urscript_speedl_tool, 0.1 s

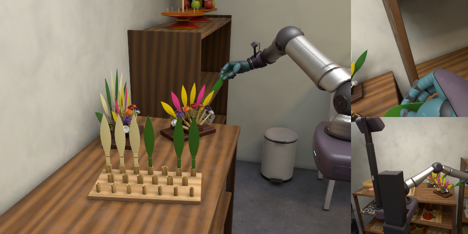R 227 406 1585, -64 60 -47, -64 -9 76, 0, tips 17 43 123, 22 56 123, 4 54 121, -10 40 67, -22 39 60. Base. Camera 619, 0 35 94, 100 1 0

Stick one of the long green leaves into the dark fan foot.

speedl(in_tool([0.000, -0.006, 0.077, 0.00, 0.00, 0.00]), a=5)
rq_move(255)
set_thumb([0.000, 0.000, 0.000])
set_index([0.000, 0.000, 0.000])
set_middle([0.000, 0.000, 0.000])
set_ring([0.000, 0.000, 0.000])
set_little([0.000, 0.000, 0.000])
set_base([0.000, 0.000, 0.00])
